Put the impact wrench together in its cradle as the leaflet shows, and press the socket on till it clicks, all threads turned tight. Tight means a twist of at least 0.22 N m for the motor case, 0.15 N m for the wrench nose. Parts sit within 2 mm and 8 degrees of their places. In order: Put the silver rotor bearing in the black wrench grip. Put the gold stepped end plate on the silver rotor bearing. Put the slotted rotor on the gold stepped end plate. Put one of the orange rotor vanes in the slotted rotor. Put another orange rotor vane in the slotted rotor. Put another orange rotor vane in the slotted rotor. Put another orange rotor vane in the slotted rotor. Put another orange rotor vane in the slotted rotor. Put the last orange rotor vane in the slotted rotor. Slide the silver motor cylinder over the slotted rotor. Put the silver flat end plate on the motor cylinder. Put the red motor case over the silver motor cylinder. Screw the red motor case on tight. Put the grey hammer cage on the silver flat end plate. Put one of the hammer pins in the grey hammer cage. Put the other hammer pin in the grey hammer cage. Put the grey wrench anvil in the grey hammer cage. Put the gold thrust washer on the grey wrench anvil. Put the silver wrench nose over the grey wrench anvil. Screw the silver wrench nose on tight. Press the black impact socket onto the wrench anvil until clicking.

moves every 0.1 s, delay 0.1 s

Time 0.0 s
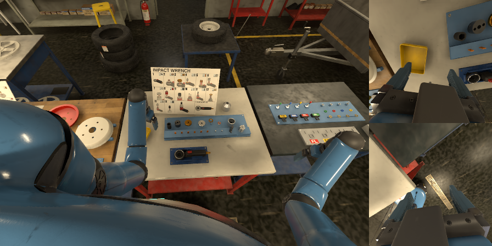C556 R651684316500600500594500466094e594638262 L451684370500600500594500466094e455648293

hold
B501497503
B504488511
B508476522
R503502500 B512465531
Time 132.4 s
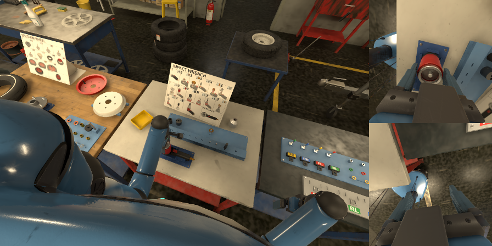C556 R614690266500600500594500466094e552653223 L477700346500600500521500598065e461653269

L501501501500445500500
L502501501500446500500
L502501501500446500500
L501501501500449500460
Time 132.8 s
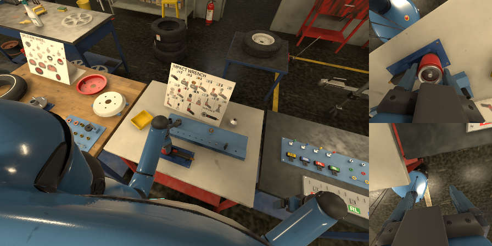C556 R614690266500600500594500466094e552653223 L477700346500600500441500581065e461653269

L501501500500468500460
L501501500500490500460
hold
L502500501500500500490
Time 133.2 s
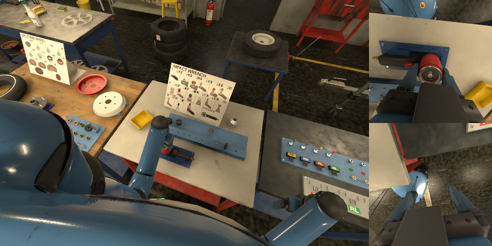C556 R614690266500600500594500466094e552653223 L477700346500600500410500544060e460653269

L502500501500500500490
L502500501500500500490
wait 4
L502500501500524500500
L502500501500547500500
L502500501500554500500
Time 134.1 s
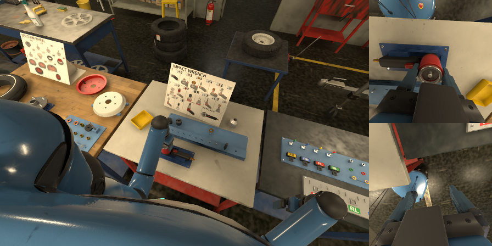C556 R614690266500600500594500466094e552653223 L478700346500600500417500556059e461653269

L502500501500554500500
L502500501500554500500
L502500500500555500500
L502500500500555500500
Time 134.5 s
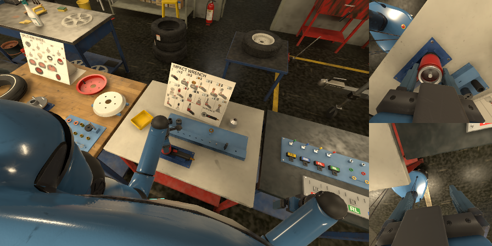C556 R614690266500600500594500466094e552653223 L478700346500600500486500599059e461653269

L502500500500554500500
L502500500500554500500
L502500500500555500500
L502500500500555500500
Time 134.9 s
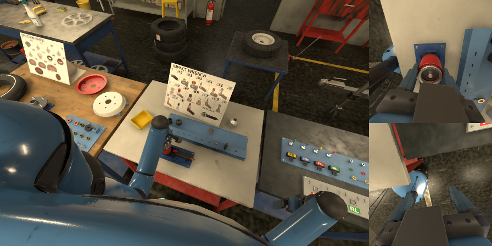C556 R614690266500600500594500466094e552653223 L478700346500600500564500577059e461653269

L502500500500555500500
L502500500500555500500
L502500500500554500500
L502500500500554500500
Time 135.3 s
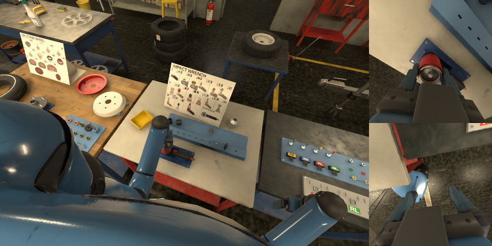C556 R614690266500600500594500466094e552653223 L478701346500600500600500503059e461653269

L501500500500555500500
L501500500500555500500
L501500500500555500500
L502500500500554500500
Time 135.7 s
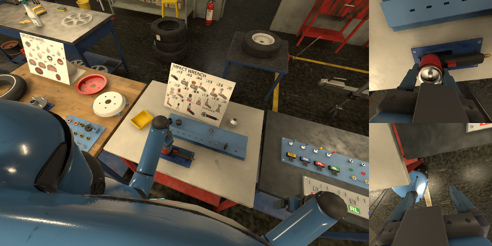C556 R614690266500600500594500466094e552653223 L477701346500600500569500428059e461653269

L502500500500554500500
L501500500500555500500
L501500500500555500500
L501500500500555500500
